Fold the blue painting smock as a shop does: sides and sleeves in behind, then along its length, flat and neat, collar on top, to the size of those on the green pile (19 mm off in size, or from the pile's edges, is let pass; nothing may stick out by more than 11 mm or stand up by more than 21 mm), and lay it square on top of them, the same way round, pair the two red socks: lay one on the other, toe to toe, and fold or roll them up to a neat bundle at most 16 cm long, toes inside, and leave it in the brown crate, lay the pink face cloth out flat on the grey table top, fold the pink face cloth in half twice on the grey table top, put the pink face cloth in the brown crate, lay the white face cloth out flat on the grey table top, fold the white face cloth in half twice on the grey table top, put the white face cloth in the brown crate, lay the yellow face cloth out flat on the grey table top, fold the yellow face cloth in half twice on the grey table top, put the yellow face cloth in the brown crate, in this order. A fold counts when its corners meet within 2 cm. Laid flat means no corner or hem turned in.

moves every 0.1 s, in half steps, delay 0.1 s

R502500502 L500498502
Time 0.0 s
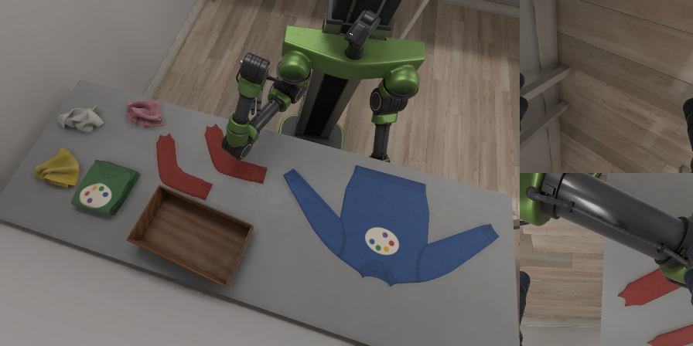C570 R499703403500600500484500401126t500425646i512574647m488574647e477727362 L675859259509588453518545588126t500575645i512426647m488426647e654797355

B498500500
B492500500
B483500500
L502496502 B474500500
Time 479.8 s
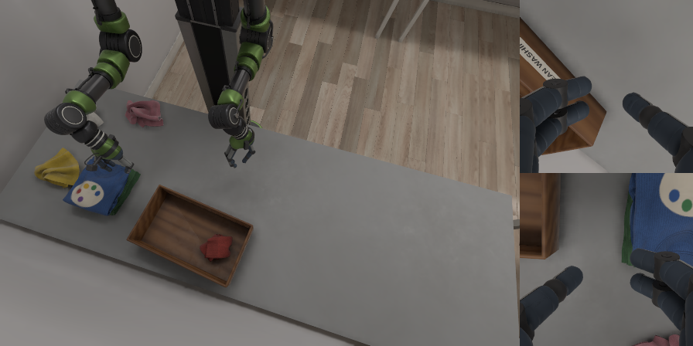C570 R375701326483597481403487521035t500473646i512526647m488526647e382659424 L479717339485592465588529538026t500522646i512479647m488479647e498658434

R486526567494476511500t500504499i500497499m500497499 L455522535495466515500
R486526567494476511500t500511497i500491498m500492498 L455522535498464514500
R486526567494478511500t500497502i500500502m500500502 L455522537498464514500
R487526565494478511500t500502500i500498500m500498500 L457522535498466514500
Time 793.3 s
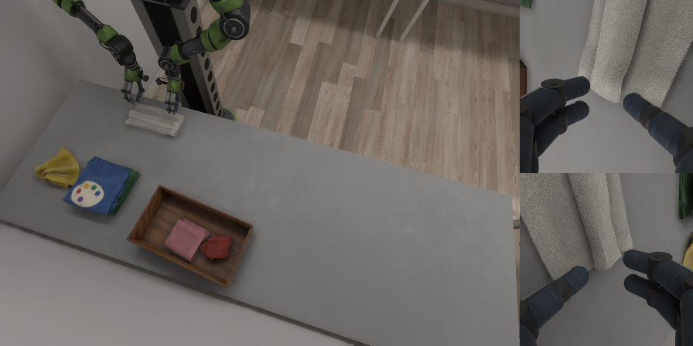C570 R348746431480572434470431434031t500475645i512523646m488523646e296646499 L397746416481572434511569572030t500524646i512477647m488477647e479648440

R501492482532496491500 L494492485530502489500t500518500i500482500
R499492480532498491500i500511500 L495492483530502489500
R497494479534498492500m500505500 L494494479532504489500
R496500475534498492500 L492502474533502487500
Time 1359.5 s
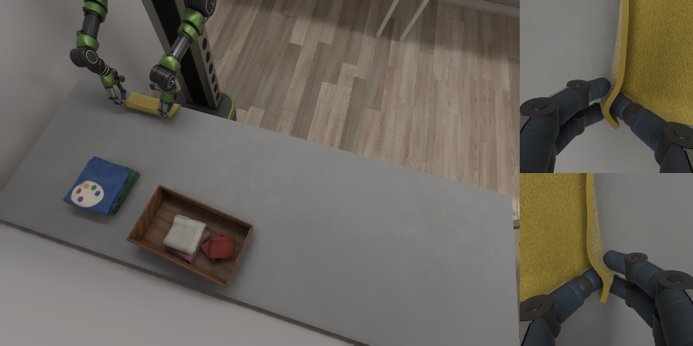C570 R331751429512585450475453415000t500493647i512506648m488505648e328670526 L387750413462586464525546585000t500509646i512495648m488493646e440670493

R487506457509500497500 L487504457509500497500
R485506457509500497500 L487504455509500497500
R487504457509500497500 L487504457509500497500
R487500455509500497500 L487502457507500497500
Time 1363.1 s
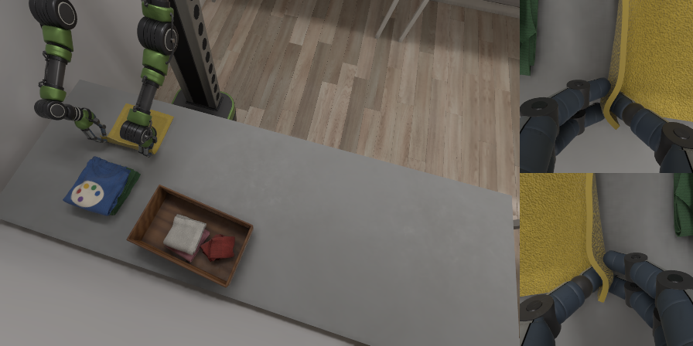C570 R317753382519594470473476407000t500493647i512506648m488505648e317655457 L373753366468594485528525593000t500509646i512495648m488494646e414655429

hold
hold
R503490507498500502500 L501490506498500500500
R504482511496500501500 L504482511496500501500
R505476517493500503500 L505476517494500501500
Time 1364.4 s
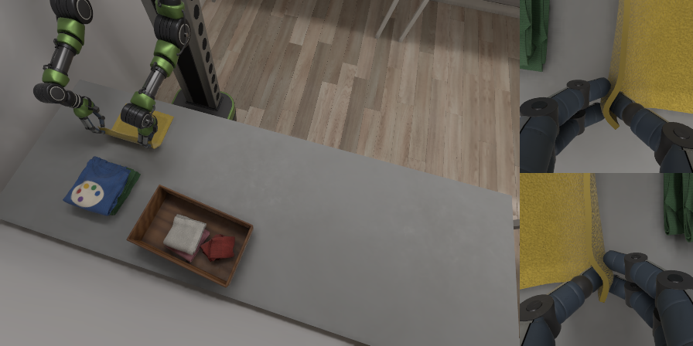C570 R320743389516590460474465410000t500493647i512506648m488505648e321666479 L375743373466590474527536590000t500509646i512495648m488494646e421666450

R509478530489500502500 L509476530491500505500
R509478530491500505500 L509478528491500505500
R509478530491500505500 L509478528491500503500
R509484530489500504500 L509484530489500502500
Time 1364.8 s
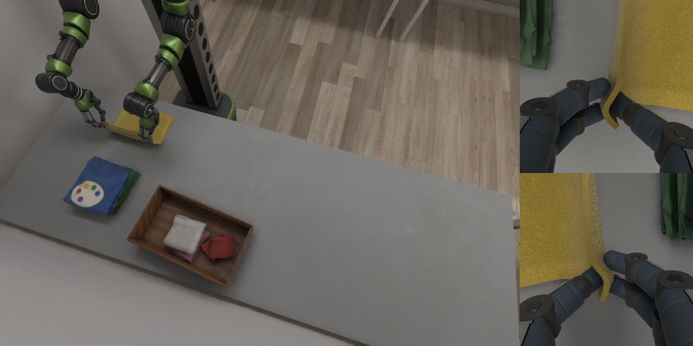C570 R321739394514588455475459412000t500493647i512506648m488505648e323669489 L376739378464588469526541587000t500509646i512495648m488494646e425669459

R510490534489500502500 L510490534489500504500
R510494536487500502500 L510494536487500504500
R510494536487500504500 L510494536487500504500
R510496536487500504500 L510496536487500504500
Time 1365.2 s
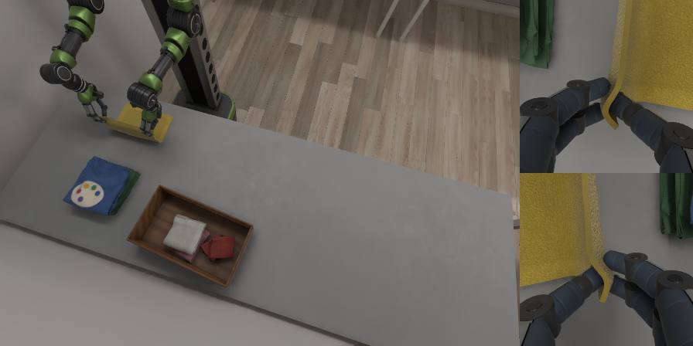C570 R322738399512585449475453415000t500493647i512506648m488505648e325670496 L378738383463585464525547585000t500509646i512495648m488494646e428670466

R510496534487500504500 L512496537489500504500
R512496535487500504500 L512496535489500504500
R510496534487500504500 L510496534487500504500
R510502534489500502500 L510502534487500504500
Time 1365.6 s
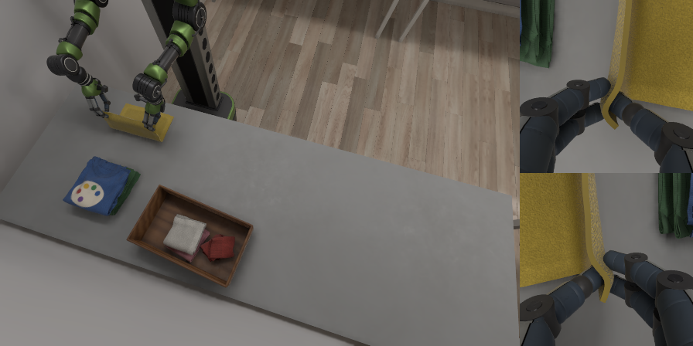C570 R324737405510581443476446419000t500493647i512506648m488505648e326671507 L380737389461582458524553581000t500509646i512495648m488494646e432671475

R509508532489500502500 L511508532487500504500
R509512530489500502500 L509512530489500504500
R509514530489500504500 L509514528489500502500
R509514530489500504500 L509512528489500502500
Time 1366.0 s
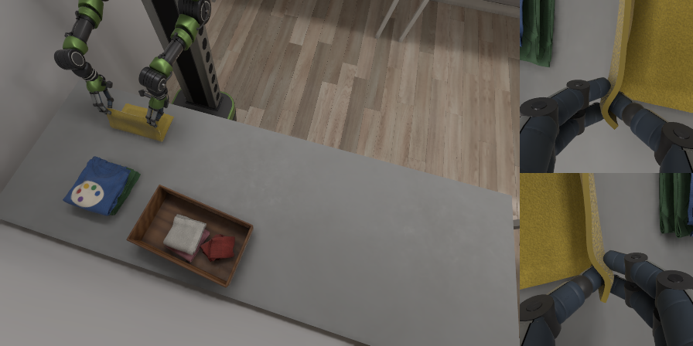C570 R326739411509578438477441423000t500493647i512506648m488505648e328671515 L381739394459577452523560577000t500508646i512495648m488493646e436671484

R509512530489500504500 L509512530489500502500
R507512528487500504500 L509512530489500504500
R509512530487500502500 L509514530489500504500t500487494
R509514530489500502500 L509514530489500504500
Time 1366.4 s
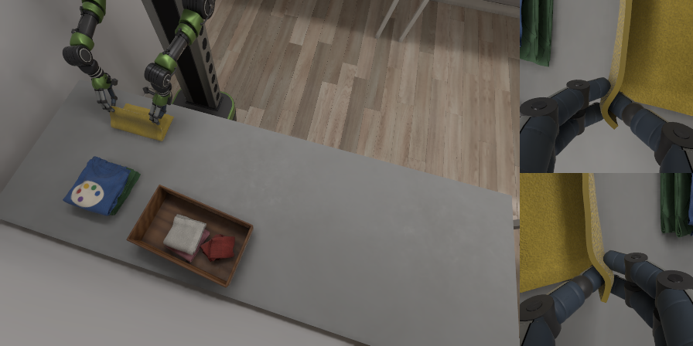C570 R327741415507573432479435427000t500493647i512506648m488505648e328670523 L383741399458574447522565573000t500508646i512495648m488493646e439670491

R509512528489500502500 L509512528489500504500
R508514526491500505500 L510514526489500502500
R506516525491500503500 L508516526491500503500
R506516525491500503500 L506516523493500503500
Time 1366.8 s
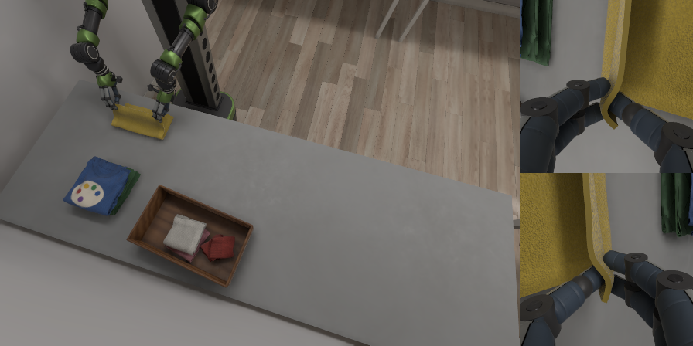C570 R329744421506569428480430432000t500493647i512506648m488505648e328668531 L384744404456569442520570568000t500508646i512495648m488493646e443668498

R506518523492500501500 L508518524493500503500
R508518524493500503500 L508518522494500501500
R508518524493500503500 L508518524494500501500
R508518524493500503500 L508518524494500501500
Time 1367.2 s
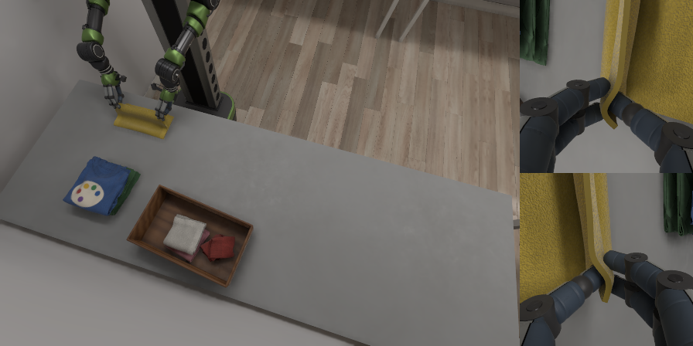C570 R330747424505566425481427435000t500493647i512506648m488505648e328667535 L385747408455566440519573566000t500508646i512495648m488493646e445667500

R504516521494500501500 L506516521493500503500
R504510515 L506510515
hold
L502502502498500500500
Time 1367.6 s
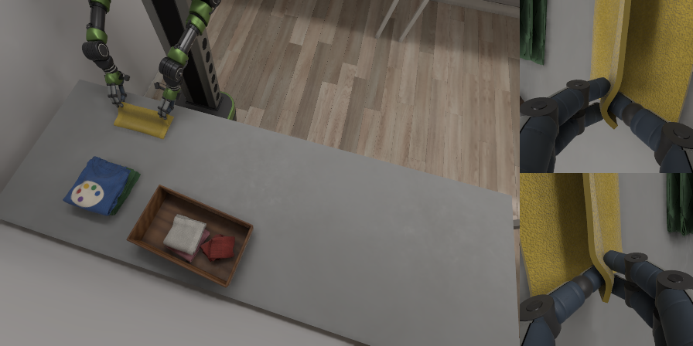C570 R331749427505563423481425437000t500493647i512506648m488505648e328666538 L386749411455564438518575563000t500508646i512495648m488493646e447666503

L500500500
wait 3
R500500500 L500500500
hold
R500502500
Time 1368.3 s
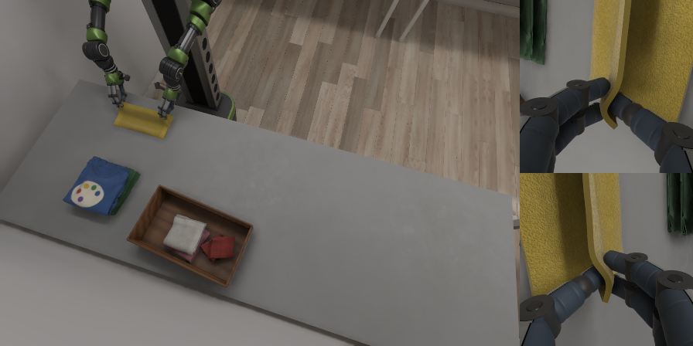C570 R331750427505563423481425437000t500493647i512506648m488505648e328666538 L386750411455563437519576563000t500508646i512495648m488493646e447666503

L500500500
R500500500
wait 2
R501504504 L501504504
R501508506498500502500 L503508507
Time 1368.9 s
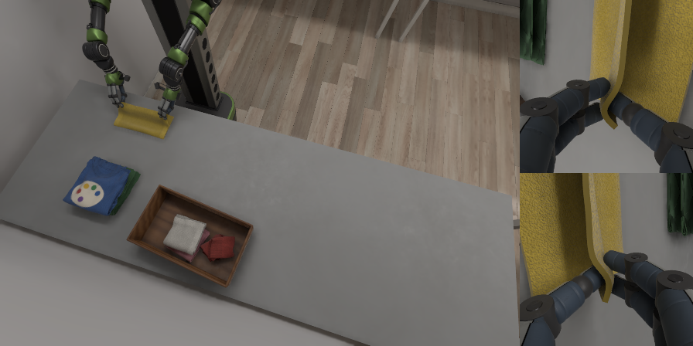C570 R331750427505563423481425437000t500493647i512506648m488505648e328666538 L386750411455563437519576563000t500508646i512495648m488493646e447666503

R503510509 L503510509
R503510509 L503510509
R503510509 L503510509498500502500
R503510509 L503510509
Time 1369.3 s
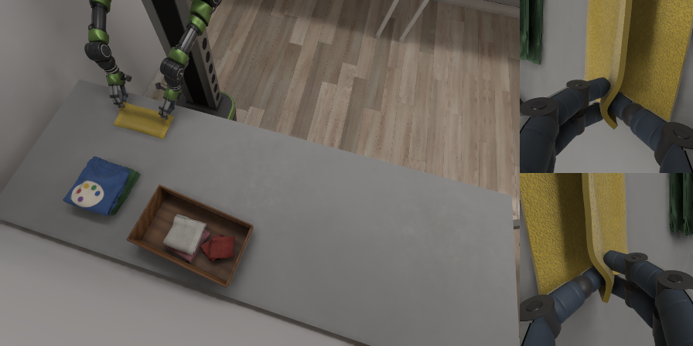C570 R331752429504563422482424438000t500493647i512506648m488505648e327666539 L387752412455563437518576563000t500508646i512495648m488493646e448666504

R503510507498500500500 L503512509
R503510507 L503512509498500500500
R501510506 L503510509
R501510506 L503510509
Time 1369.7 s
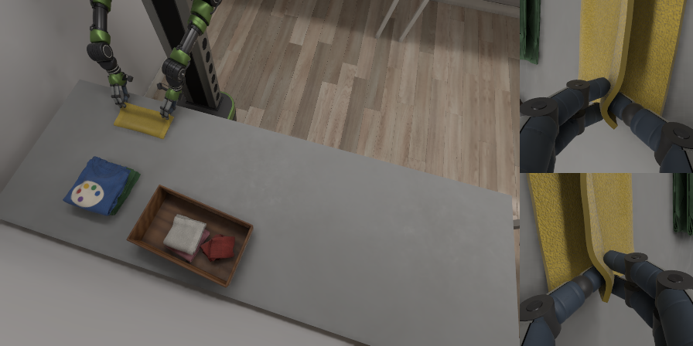C570 R332754430504562422482424438000t500493647i512506648m488505648e327666539 L387754414454562436518577562000t500508646i512495648m488493646e448666504

R501510506 L503510507
R501510506 L503510507
R501510506 L503510505
R501508504 L501508504
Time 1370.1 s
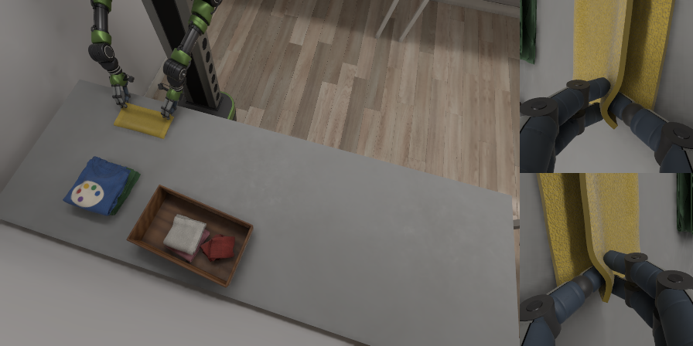C570 R332756431504562422482424438000t500493647i512506648m488505648e327666539 L387756415454562436518577562000t500508646i512495648m488493646e449666504

L502506502
L500502502
hold
hold
hold
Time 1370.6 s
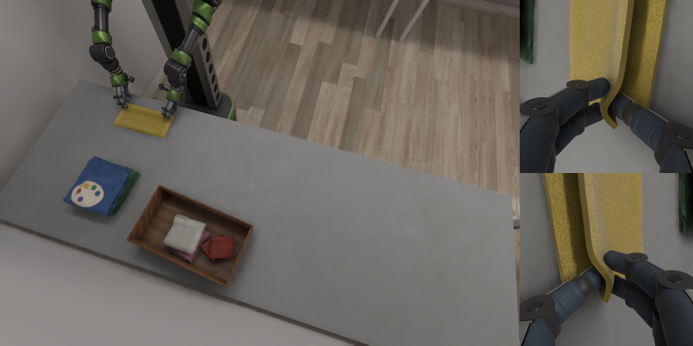C570 R332756431504562422482424438000t500493647i512506648m488505648e327666539 L387757415455562436518577562000t500508646i512495648m488493646e449666504

R502502502 L502500502
L502502502
R501502504
R499502504 L502502502
hold
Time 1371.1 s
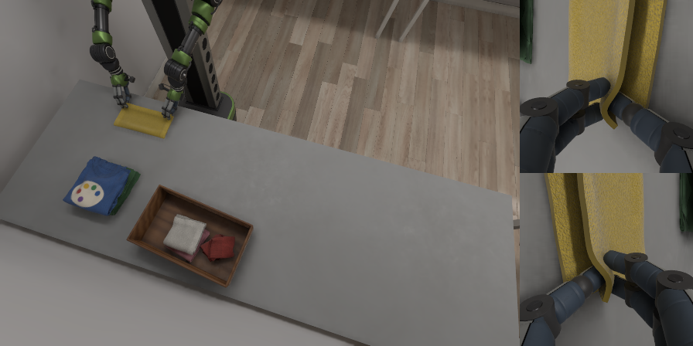C570 R332757431504562422482423438000t500493647i512506648m488505648e327666539 L387757415455562436518577562000t500508646i512495648m488493646e449666504

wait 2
R500498500t500514493i500489495m500489495 L500498500m500508497
R500496498t500507496i500496497m500496497 L500496498t500494496i500504496m500502498
R499494496t500492499i500509499m500510499 L499496496t500508499i500491499m500490500
R499494496t500482499i500517499m500518499 L499494496t500517499i500482499m500483500
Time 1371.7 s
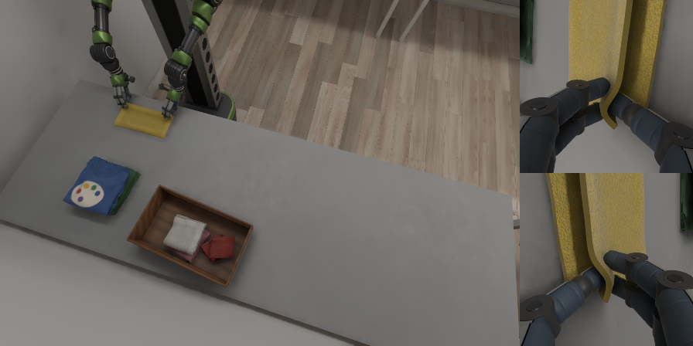C570 R332757431504562422482424438000t500493646i512507648m488505648e327666539 L387757415455562436518577562000t500508646i512494648m488493646e449666504

R499494496t500480499i500519499m500520499 L499494496t500519500i500480500m500482501
R499494496i500514500m500515500 L499494494t500513501i500485500
R499494494t500494500i500506500m500507500 L499494494t500505500i500493500m500494500
R499496496t500497500 L499496496t500503501
